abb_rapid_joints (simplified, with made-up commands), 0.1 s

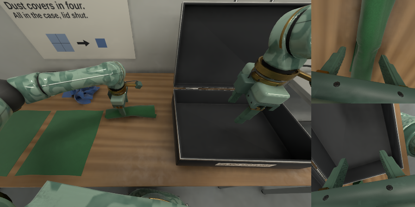R joints 116 51 -95 125 139 -110 19, 399 -197 233, 0 1 -100, -100 0 0, 66. L joints 79 46 -83 107 104 -104 12, 481 213 57, 5 1 -100, -99 -15 -5, 69. Torso joints 289. Base. Head 8 52. Camera 161 11 518, 62 9 -78, 15 -99 0
T_ROB_R: MoveAbsJ [116.4,51.0,-94.7,124.7,139.2,-110.3,19.2], v10, fine, tool0;
T_ROB_R: g_MoveTo 65.7;
T_ROB_L: MoveAbsJ [78.9,45.7,-82.7,106.5,103.9,-104.0,12.0], v10, fine, tool0;
T_ROB_L: g_MoveTo 69.2;
Set_torso [289.1];
Set_base [0.0,0.0,0.0];
Set_head [8.5,51.5];

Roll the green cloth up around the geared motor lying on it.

T_ROB_L: MoveAbsJ [77.4,47.8,-82.9,112.8,95.2,-101.9,15.8], v300, fine, tool0;
Set_base [0.2,-0.2,0.0];
Set_head [8.3,51.5];
